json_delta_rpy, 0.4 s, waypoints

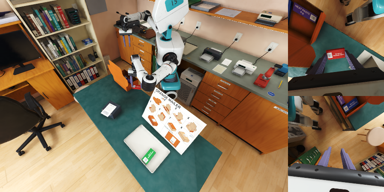R 439 -270 262, 0 0 -100, 100 0 0, 40. L 329 248 141, 1 17 -98, -99 17 2, 74. Base. Camera 259 1022 920, 1 -64 -77, -100 1 -2

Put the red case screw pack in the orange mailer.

{"right": {"position": {"x": -0.2, "y": 0.0, "z": -0.6}, "rotation": {"roll": 0.1, "pitch": 0.0, "yaw": 0.0}}, "left": {"position": {"x": 24.7, "y": -113.0, "z": -4.2}, "rotation": {"roll": 1.3, "pitch": -1.4, "yaw": -26.1}, "grip": 0.54}}
